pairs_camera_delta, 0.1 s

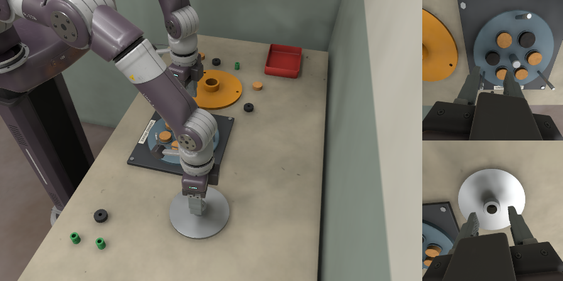R -29 134 800, 0 69 73, -16 72 -68, 55. L -67 -119 959, 0 69 72, -44 65 -62, 44. Base. Camera 737, 0 -69 -73

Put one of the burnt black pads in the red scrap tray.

R: position x=+0 y=-1 z=+1 rotation rx=+0.0 ry=+0.1 rz=+0.0 | L: position x=+0 y=+0 z=+0 rotation rx=+0.0 ry=+0.1 rz=+0.1 | base forward=+0 left=+0 turn_left=+0.0
